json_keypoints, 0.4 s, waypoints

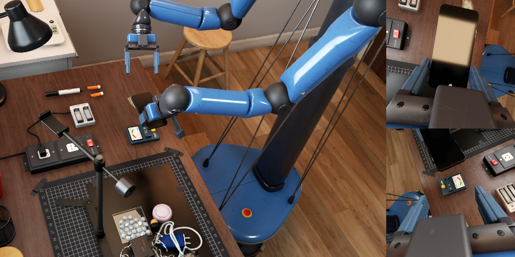R 525 -185 960, 19 72 -67, 97 -26 0, 87. L 556 15 942, 1 -50 -87, -100 -3 0, 72. Camera 982 854 1975, -38 -55 -75, -90 41 16
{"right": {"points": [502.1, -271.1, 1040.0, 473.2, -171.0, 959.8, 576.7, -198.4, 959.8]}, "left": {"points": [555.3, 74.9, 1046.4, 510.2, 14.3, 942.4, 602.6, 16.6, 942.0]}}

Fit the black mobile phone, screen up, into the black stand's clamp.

{"right": {"points": [502.0, -270.8, 1041.4, 472.9, -170.9, 961.2, 576.2, -198.7, 960.5]}, "left": {"points": [586.9, 51.2, 1065.2, 531.9, 3.4, 961.3, 611.8, -17.2, 961.3]}}
